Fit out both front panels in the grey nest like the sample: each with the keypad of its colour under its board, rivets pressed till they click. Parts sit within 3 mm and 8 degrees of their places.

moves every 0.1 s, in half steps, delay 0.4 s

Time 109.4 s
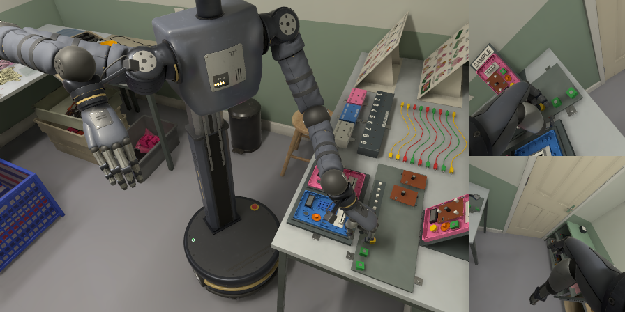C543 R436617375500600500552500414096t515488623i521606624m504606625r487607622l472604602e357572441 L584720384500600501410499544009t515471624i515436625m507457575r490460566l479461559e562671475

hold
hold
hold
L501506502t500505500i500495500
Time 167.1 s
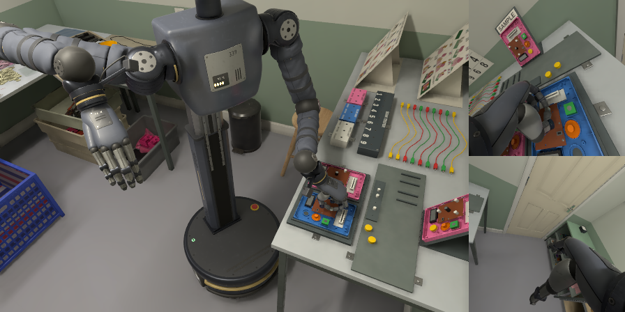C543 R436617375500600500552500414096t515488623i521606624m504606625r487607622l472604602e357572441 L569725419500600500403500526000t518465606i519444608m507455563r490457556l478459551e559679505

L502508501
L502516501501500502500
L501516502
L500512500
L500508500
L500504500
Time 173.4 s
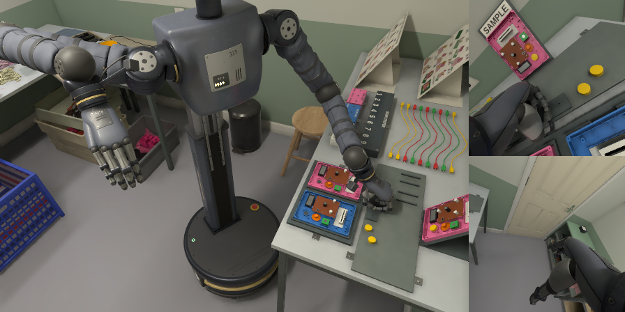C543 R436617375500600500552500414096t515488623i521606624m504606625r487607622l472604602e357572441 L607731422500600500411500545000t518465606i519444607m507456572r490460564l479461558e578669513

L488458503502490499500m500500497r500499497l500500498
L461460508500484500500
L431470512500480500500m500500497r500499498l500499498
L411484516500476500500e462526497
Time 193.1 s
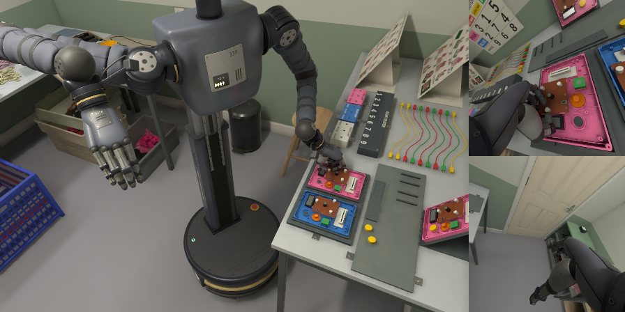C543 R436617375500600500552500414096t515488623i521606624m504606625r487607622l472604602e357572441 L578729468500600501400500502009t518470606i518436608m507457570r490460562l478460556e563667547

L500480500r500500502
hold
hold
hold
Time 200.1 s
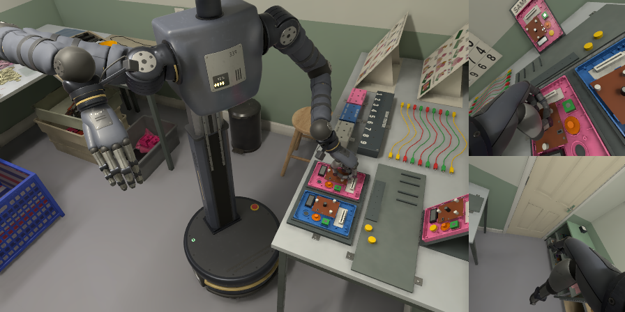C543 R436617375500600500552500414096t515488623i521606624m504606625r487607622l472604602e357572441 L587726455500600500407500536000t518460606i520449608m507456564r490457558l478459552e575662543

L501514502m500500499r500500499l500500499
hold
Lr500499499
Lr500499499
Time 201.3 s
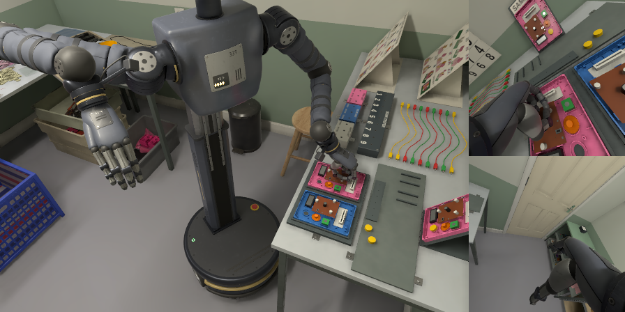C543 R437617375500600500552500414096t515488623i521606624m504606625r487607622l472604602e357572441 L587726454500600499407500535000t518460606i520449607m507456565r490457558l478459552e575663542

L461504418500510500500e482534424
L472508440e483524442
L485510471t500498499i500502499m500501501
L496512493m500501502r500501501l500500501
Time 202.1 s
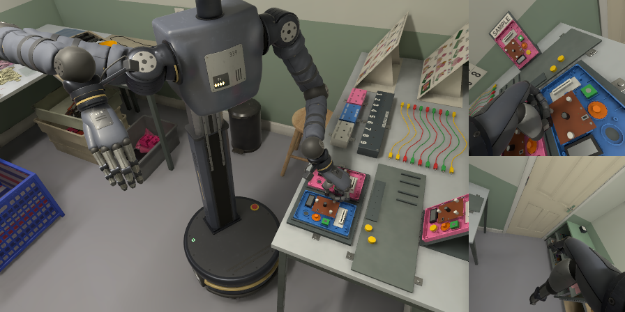C543 R436617375500600500552500414096t515488623i521606624m504606625r487607622l472604602e357572441 L575726430500600500410500544000t517460606i519449608m507456565r490458558l478459552e569674521

L499512502i501503499m500500499r500500499l501500499
L499514502t501496499i501504499r500499498
Lm500499498
Ll500500499
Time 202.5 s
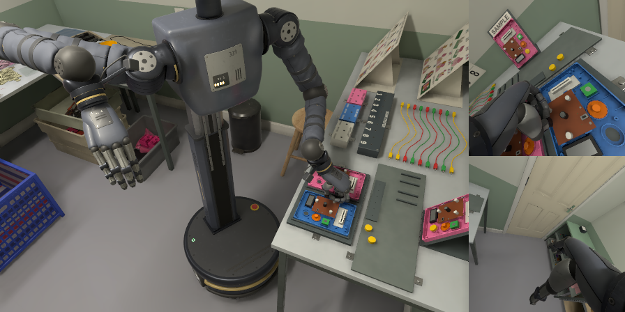C543 R436617375500600500552500414096t515488623i521606624m504606625r487607622l472604602e357572441 L575727430500600499410500544000t517460605i519449607m507456567r490459560l478459554e568674521

hold
hold
L498504501r500500499
L497494497
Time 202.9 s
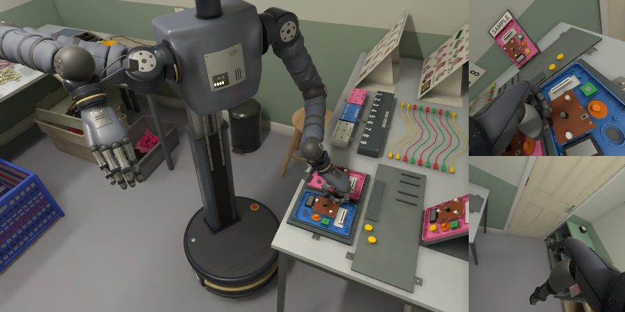C543 R436617375500600500552500414096t515488623i521606624m504606625r487607622l472604602e357572441 L575727430500600499410501544000t517460605i520449606m507455565r490458558l479459553e568674521

L490484482502494501500
L483476465500490500500m500500499
L476486453500488500500
L474500447500488500500
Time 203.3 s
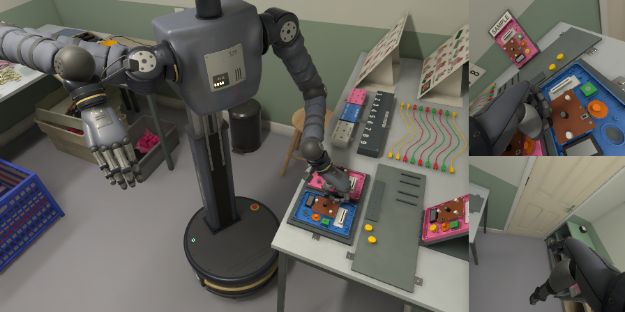C543 R436617375500600500552500414096t515488623i521606624m504606625r487607622l472604602e357572441 L574727430500600499410500544000t517460606i520449607m507455565r490458558l478459553e568674521

L483508463
L494512487
L500514500
L501514504t501498499i500502499m500500501r500500501
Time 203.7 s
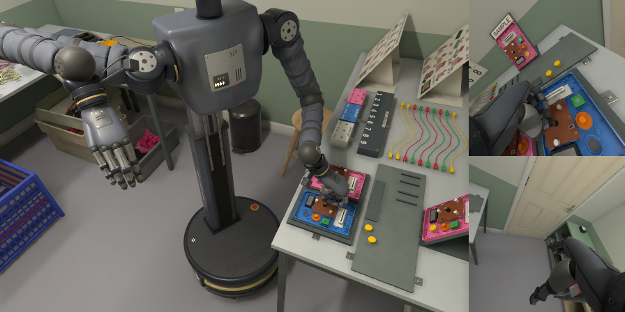C543 R436617375500600500552500414096t515488623i521606624m504606625r487607622l472604602e357572441 L570724422499600500407499537000t517460606i520450607m507455564r490458557l478459552e564677513

L501512502m500501502r500500502l500500501
L498510501t501497499i500503499m499501503e504498499
L498514501t501496498m500500501
L501516502i500503499m500499499r500500499l501500500
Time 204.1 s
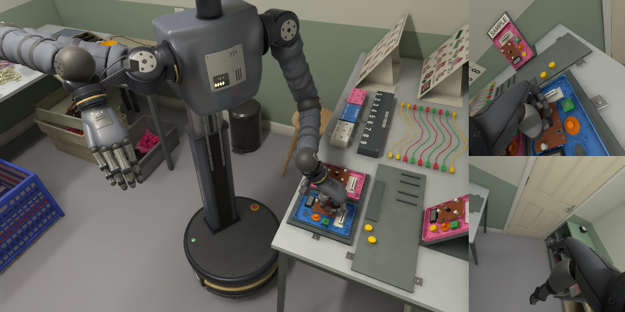C543 R436617375500600500552500414096t515488623i521606624m504606625r487607622l472604602e357572441 L569727419499600500407499536000t517460606i520450607m507455564r490458557l478459552e561679508

Ll501500499
Lt501496499
Lm500500499r499500499
hold
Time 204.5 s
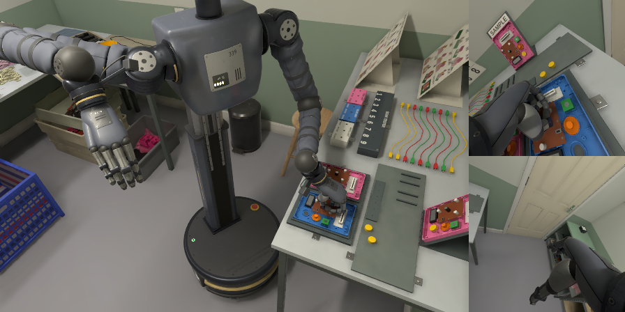C543 R436617375500600500552500414096t515488623i521606624m504606625r487607622l472604602e357572441 L569727418500600499407500536000t517460605i520450607m507456566r490458559l478459553e561679508

hold
L499502502502498501500
L496492507
L485482521502492499500
L473478541500486500500l500499500
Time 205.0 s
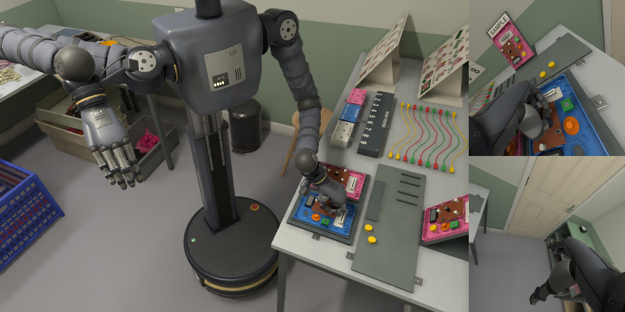C543 R436617375500600500552500414096t515488623i521606624m504606625r487607622l472604602e357572441 L569727418500600499407500536000t517460605i520450606m507455565r490458558l479459552e561679508

L458486556500484500500
L457500561500486500500e476504538
L472508538500492500500e487502527
L489514514
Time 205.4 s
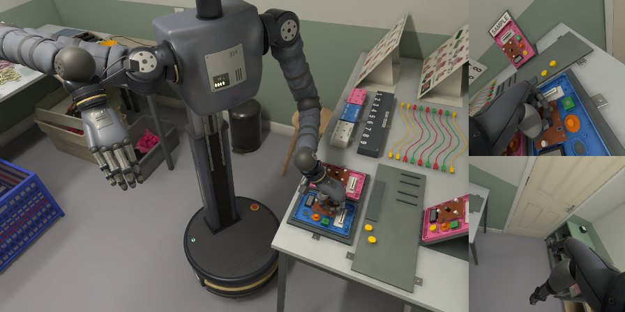C543 R437617375500600500552500414096t515488623i521606624m504606625r487607622l472604602e357572441 L567725422499600500405499531000t517460606i520450607m507455565r490458558l479459552e559680510

L499516502t501498499i500502499
L500514500m500501501r500500501l501501501
L500512500i500501499m500501502r500500502
L500510500t501496499i501503499m500501503l501501502
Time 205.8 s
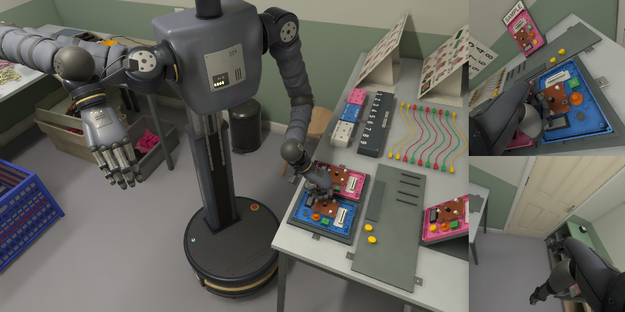C543 R436617375500600500552500414096t515488623i521606624m504606625r487607622l472604602e357572441 L559724431499600499403500524000t517460606i520450607m507455565r490458558l478458552e556680516

L501512502t501496499i501503499m500500501r501500500l501500500
L501514502m500499499r500500499l500500499
L500514500r500500498
Lm500499498l500499499
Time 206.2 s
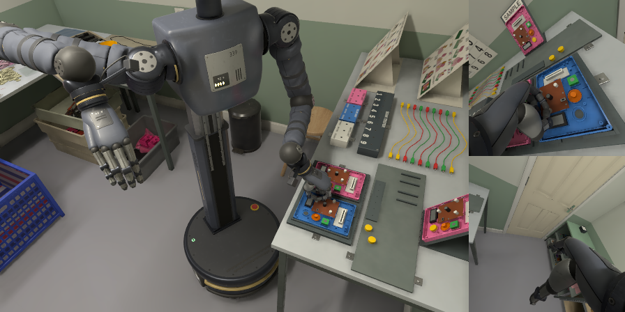C543 R436617375500600500552500414096t515488623i521606624m504606625r487607622l472604602e357572441 L559727431500600499403500524000t517460605i519449607m507456566r490458559l479459553e555680517

hold
hold
L500504500
L500494500
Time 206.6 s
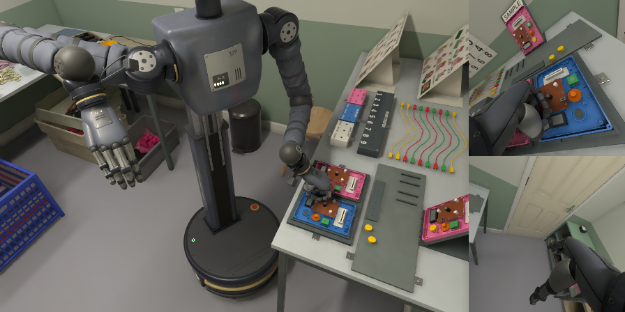C543 R436617375500600500552500414096t515488623i521606624m504606625r487607622l472604602e357572441 L559727432500600499403500523000t517460605i520450606m507455566r490458558l478459553e555680517

L502474499
L502454499
L501456502
L499468502e508498493
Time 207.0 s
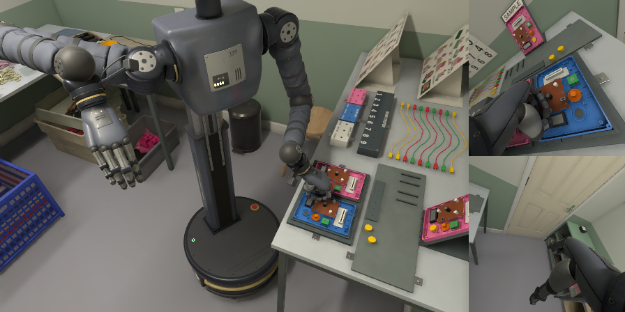C543 R436617375500600500552500414096t515488623i521606624m504606625r487607622l472604602e357572441 L559727432499600499403500524000t517460606i520450607m507455565r490458558l478459552e555680517

L500484500e507498494
Le503498497
hold
Lt500498499i499502499m500501501
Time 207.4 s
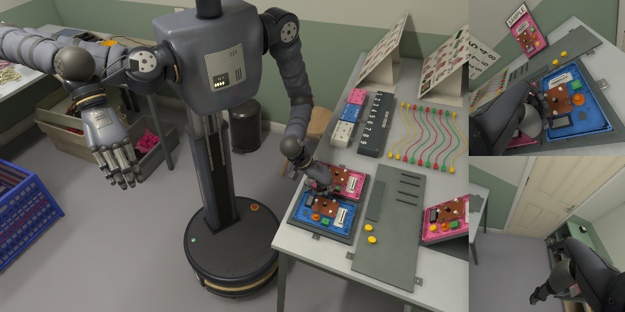C543 R436617375500600500552500414096t515488623i521606624m504606625r487607622l472604602e357572441 L559718432499600500403499524000t517460606i520449608m507455565r490458558l478459552e556680516

Lm500501502r500500501l500501501
Li500502499m500501502r500500502l501501502
L500500500t501498499m500500502
Li501502499
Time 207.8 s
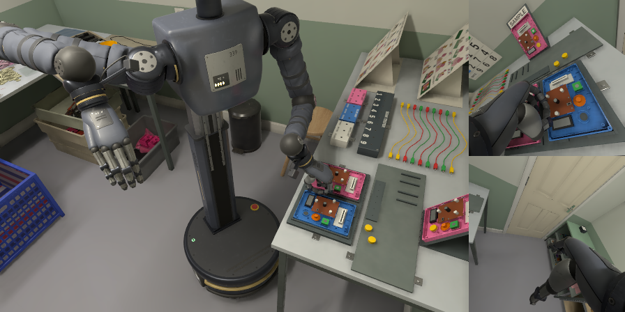C543 R436617375500600500552500414096t515488623i521606624m504606625r487607622l472604602e357572441 L559718432499600500403499524000t517460606i520449608m507455565r490458558l478459552e557680515

Lr500501501l500500501
Lt500499499i500501499m500500501
hold
Lt501503504i499496506
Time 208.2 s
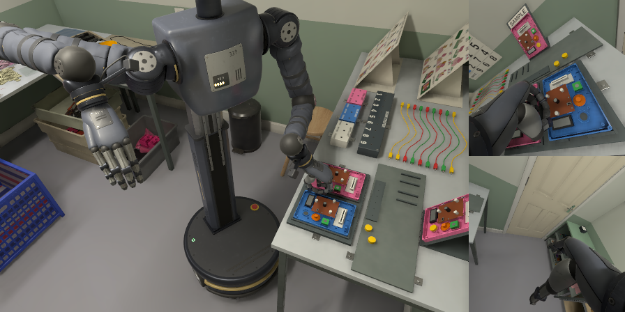C543 R436617375500600500552500414096t515488623i521606624m504606625r487607622l472604602e357572441 L559718432499600500403499524000t517460606i519449608m507456567r490458560l479460554e557680515

Lt500517514i496479516m500500502r500500501
Lt497535518i496458517r500500502l500500501
Lt497544512i497455509m499500505r500499503l500500502
Lt499534503m499500505r500499503
Lt500518498i500488498r500500502l500500502
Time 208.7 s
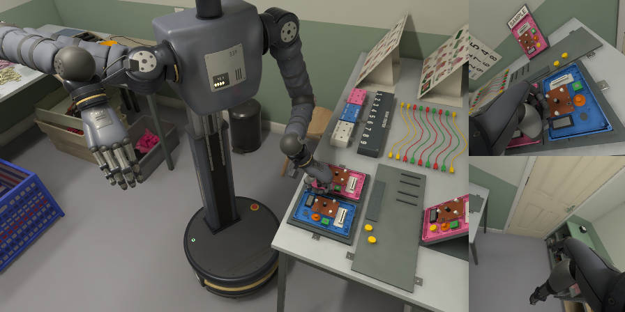C543 R436617375500600500552500414096t515488623i521606624m504606625r487607622l472604602e357572441 L559718432499600500403499524000t517461607i519448609m507456568r490459560l478460555e557680515

Lt500507498i500495498r500500502
Lr500501501l500500501
Lr500501501l500500501
L501498498t500490501i500510501r500501501l501501502
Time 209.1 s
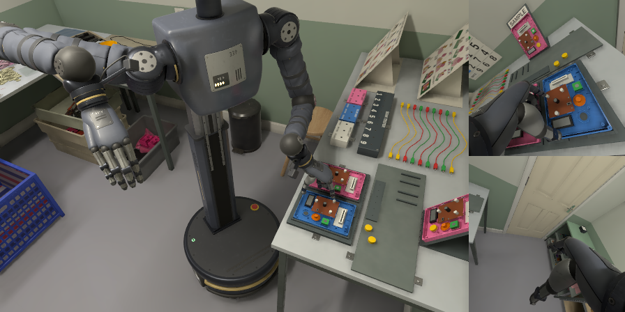C543 R436617375500600500552500414096t515488623i521606624m504606625r487607622l472604602e357572441 L559718432499600500403499524063t515505625i515399625m506456573r490458563l478460557e557680515

L512496490t500483502i500518502
L526494482500502500500t500484501i500517501
L546494465500508500500t500487500i500514500
L564496450500512500500t500488500i500512500
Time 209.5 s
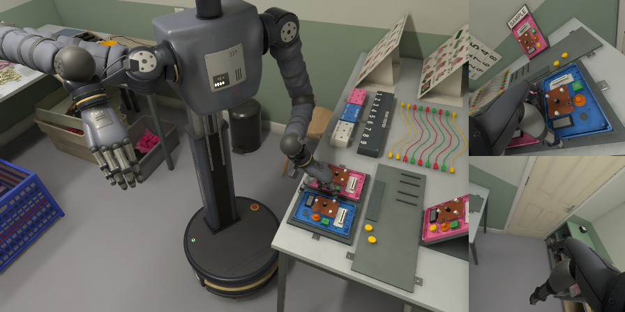C543 R436617375500600500552500414096t515488623i521606624m504606625r487607622l472604602e357572441 L559718432499600500403499524072t515512623i515395624m506456574r490459565l478460558e557680515

L578498439500514500500t500487500i500513500
L587500435500516500500t500488500i500512500e548478459
L588500432500516500500t500491500i500505500e550474456
L587500435499516498500t500493500i500504500
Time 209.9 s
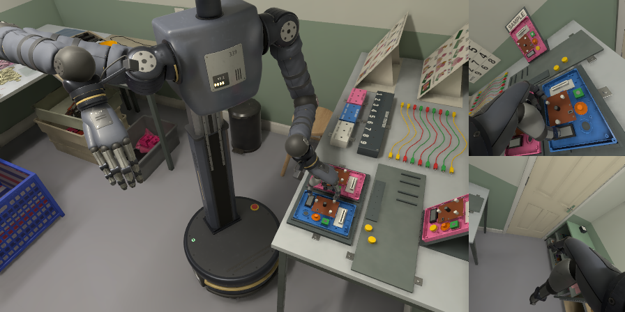C543 R436617375500600500552500414096t515488623i521606624m504606625r487607622l472604602e357572441 L567717426499600500404499527041t515492624i515417625m506456574r490460566l479461560e561679510

L578508439498514499500t500499499i500504499
L564514450498510501500t501495498i501510498m500500498r500500498l500500498
L536516473t500498500i500501500m501500500r499500500l500501500
L512514492t500493499i500504499m500500499r500500499l500500499
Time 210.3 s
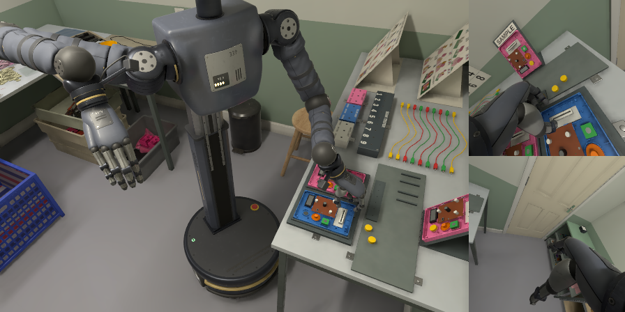C543 R436617375500600500552500414096t515488623i521606624m504606625r487607622l472604602e357572441 L583717413499600501407499537023t515480625i515428625m506456574r490460566l479461560e569675503

L498510501499502498500t499501501i499497501m500500501r500500501l500500501
Lt500498500i500503500
L498500501t500503501i500497501m500500501
hold
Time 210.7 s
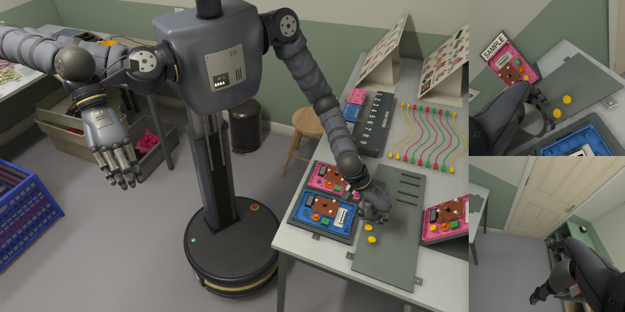C543 R436617375500600500552500414096t515488623i521606624m504606625r487607622l472604602e357572441 L596720403499600500410499544015t515475624i516433625m506456573r490460565l479461559e573671495

hold
Li499499500
hold
hold
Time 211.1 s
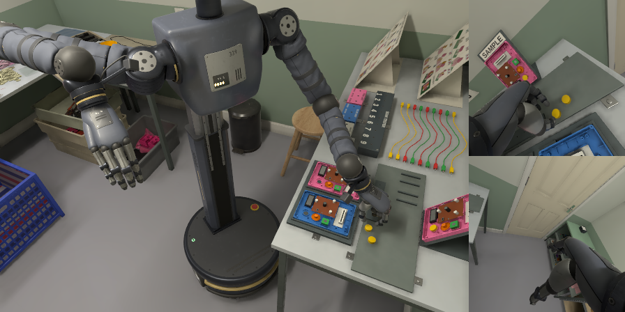C543 R436617375500600500552500414096t515488623i521606624m504606625r487607622l472604602e357572441 L596720403500600500410500545014t515474624i516433625m506457574r490460566l478461559e573672495

L500508500
L500518500
L500528500
L500532500
L500524500
L500512500
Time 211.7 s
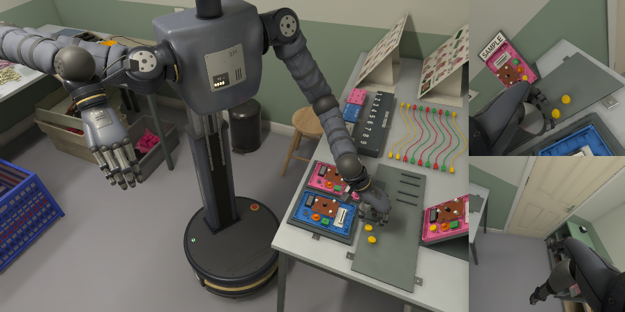C543 R436617375500600500552500414096t515488623i521606624m504606625r487607622l472604602e357572441 L596721403500600500410500545017t515475624i515431625m506456574r490460566l478461560e573672495

hold
hold
hold
Lt500494500i500504500
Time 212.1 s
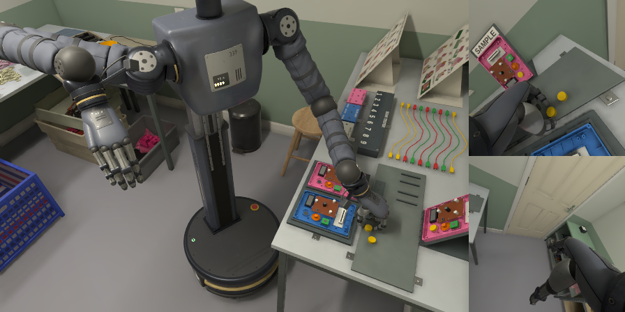C543 R436617375500600500552500414096t515488623i521606624m504606625r487607622l472604602e357572441 L596727403500600500410500545017t515475624i515431625m506456574r490460566l478461560e571673495

hold
Li500504500
Lt500496500i500504500
Lt500496500i500505500
Lt500498499i500502499
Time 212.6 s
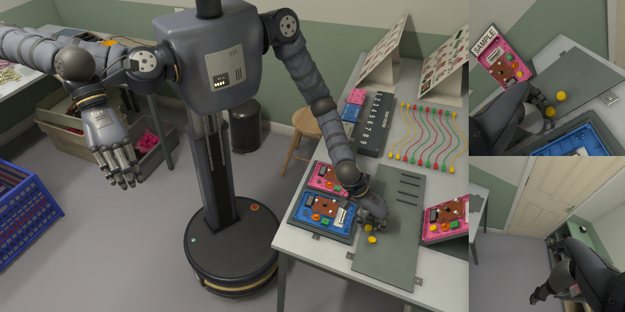C543 R436617375500600500552500414096t515488623i521606624m504606625r487607622l472604602e357572441 L596727403500600500410500544012t515471624i515433625m506456574r490460566l478461560e571673495

Lt500497499i500503499m500500498r500500498l501500498
Lt500495499i501505499m500500497r500500497
L500496500m500500497l500500497
L500488500m500500497r500499498
L501474502
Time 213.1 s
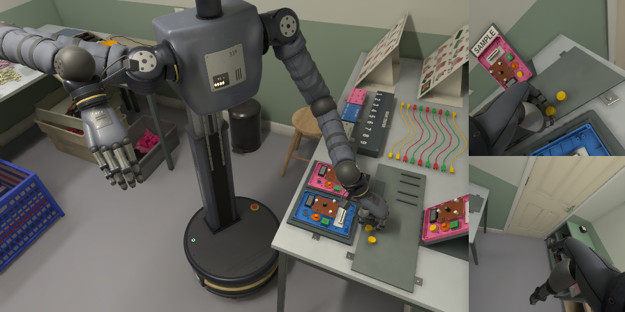C543 R436617375500600500552500414096t515488623i521606624m504606625r487607622l472604602e357572441 L596727403500600500410500544009t515470624i515435625m506456574r490460565l479461559e571673495

L499456504501502502500e519490507
L489450520501506504500
L472454548502510506500
L460470575502510508500
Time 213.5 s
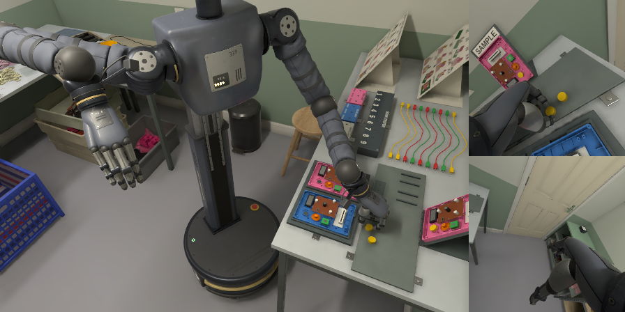C543 R436617375500600500552500414096t515488623i521606624m504606625r487607622l472604602e357572441 L596724403500600500410500544009t515469625i515436626m506456570r490459562l478461556e572672495

L455486586502510508500
L451496589502512508500e508490589
L450500590504512507500e510482589
L450502590504512507500
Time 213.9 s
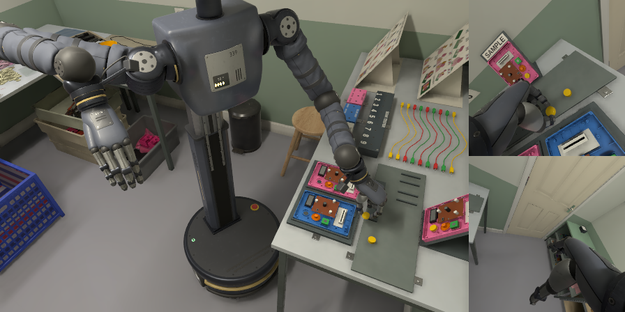C543 R436617375500600500552500414096t515488623i521606624m504606625r487607622l472604602e357572441 L591715412496600501413496550009t515469625i515436626m506456570r490459562l478461556e576671505

L450502590502512508500
L450500590502512508500
L450502590504510507500
L457514580504508507500
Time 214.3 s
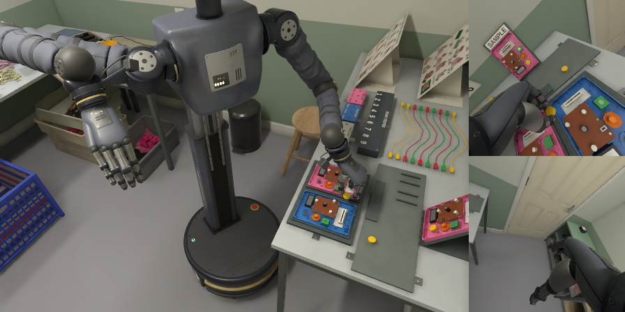C543 R436617375500600500552500414096t515488623i521606624m504606625r487607622l472604602e357572441 L580715432491600504418491557009t515469625i515436626m506456570r490459562l478461556e577668525

L468532560502508506500e501468552
L480536537t501495499r500500499l501499499
L492526515501502502500
L499514502
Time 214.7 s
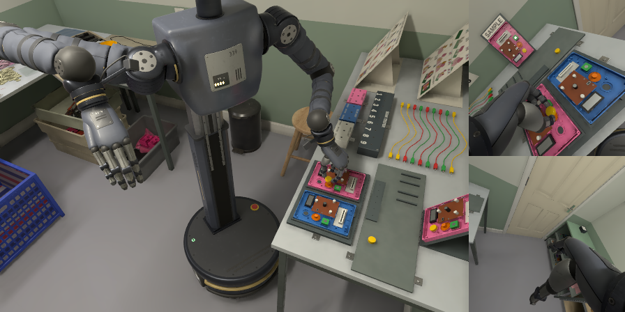C543 R436617375500600500552500414096t515488623i521606624m504606625r487607622l472604602e357572441 L569716451487599506424486563009t515469625i515436626m506456570r490459562l478461556e577660543

L500506500
hold
hold
hold
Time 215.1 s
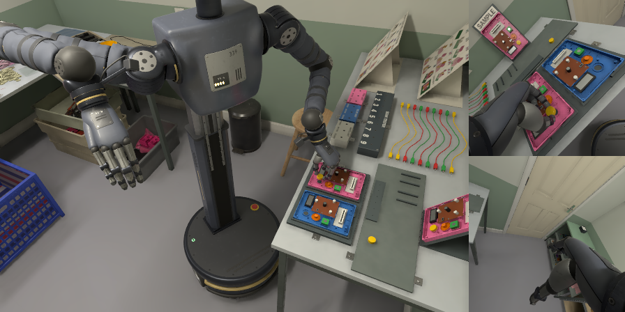C543 R436617375500600500552500414096t515488623i521606624m504606625r487607622l472604602e357572441 L567721456485599507425484565009t515469625i515436626m506456570r490459561l479460555e576658547

hold
L500504500
L500508500
L498510501502500499500
L498512501
L500512500
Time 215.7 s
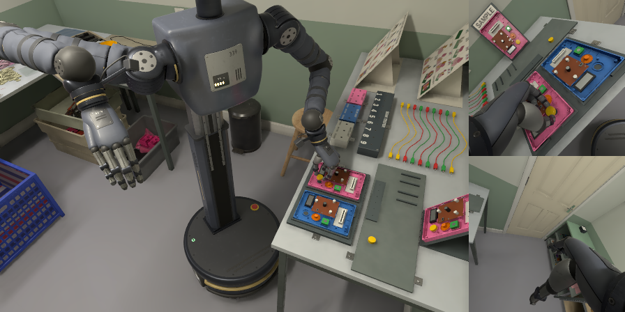C543 R436617375500600500552500414096t515488623i521606624m504606625r487607622l472604602e357572441 L567722456485599507425484565009t515469625i515436626m506456570r490459561l479460555e576658547

L501510502
L502504499
L504502499
L504500499499500496500
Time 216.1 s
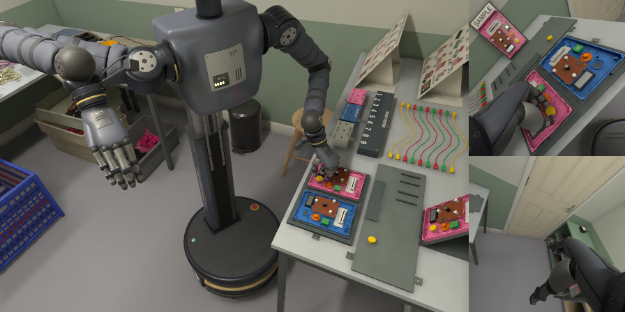C543 R436617375500600500552500414096t515488623i521606624m504606625r487607622l472604602e357572441 L566724456485599508425484565009t515469625i515436626m506456570r490459561l479460555e575659546

L502502499496500493500
L498502501491500484500
L495502504489500476500
L494502502492500481500
